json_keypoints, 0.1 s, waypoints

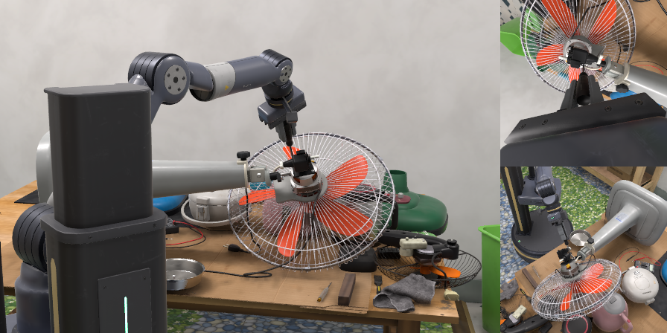R 261 -684 370, 37 -49 -78, 15 87 -48, 21. Camera -1120 416 683, 79 -57 -22, -58 -82 1
{"arm": {"points": [215.7, -624.3, 464.0, 257.6, -701.2, 379.5, 263.6, -666.0, 360.2]}}

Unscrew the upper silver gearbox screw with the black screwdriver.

{"arm": {"points": [218.4, -626.3, 460.7, 269.0, -689.3, 371.4, 255.3, -680.4, 359.6]}}
